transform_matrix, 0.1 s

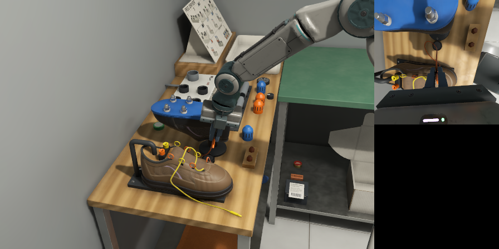R 638 -13 158, 27 -6 -96, -86 -47 -22, 6. Camera 184 746 786, 49 -68 -55, -83 -55 -6
matrix: 0.435 -0.858 0.275 0.638 -0.883 -0.466 -0.058 -0.013 0.178 -0.218 -0.960 0.158; gripper: 0.006

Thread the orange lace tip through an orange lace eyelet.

matrix: 0.199 -0.933 0.300 0.639 -0.965 -0.240 -0.107 0.008 0.172 -0.268 -0.948 0.153; gripper: 0.000
